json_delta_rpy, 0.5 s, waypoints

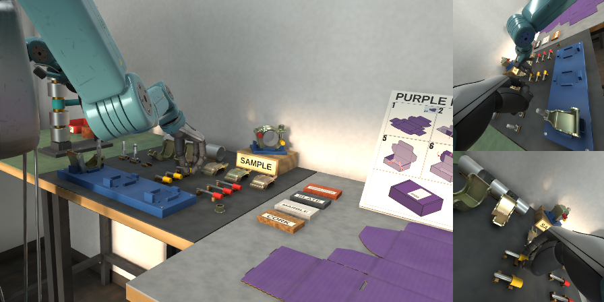R 540 -122 27, 3 0 -100, 97 -25 3, 3, tips 14 40 124, 22 62 126, 4 53 124. L 395 75 122, 0 -2 -100, -71 70 -2, 0, tips 33 -78 95, 29 -110 122, 5 -40 64. Base. Camera -207 -750 335, 80 55 -25, 58 -82 6

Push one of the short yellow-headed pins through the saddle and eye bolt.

{"right": {"position": {"x": -63.9, "y": 55.4, "z": 48.8}, "rotation": {"roll": -0.4, "pitch": 13.8, "yaw": -0.5}, "grip": 0.00, "thumb": {"thumb_x": 1.2, "thumb_y": 7.3, "thumb_z": -2.6}, "index": {"index_x": -0.6, "index_y": -4.8, "index_z": -1.1}, "middle": {"middle_x": 0.1, "middle_y": -1.4, "middle_z": -0.7}}, "left": {"position": {"x": -52.1, "y": 87.0, "z": -0.9}, "rotation": {"roll": 0.9, "pitch": -0.2, "yaw": 0.8}, "thumb": {"thumb_x": 0.7, "thumb_y": -0.5, "thumb_z": -0.1}, "index": {"index_x": 0.1, "index_y": -0.4, "index_z": 0.0}, "middle": {"middle_x": 0.0, "middle_y": 0.3, "middle_z": 0.1}}}
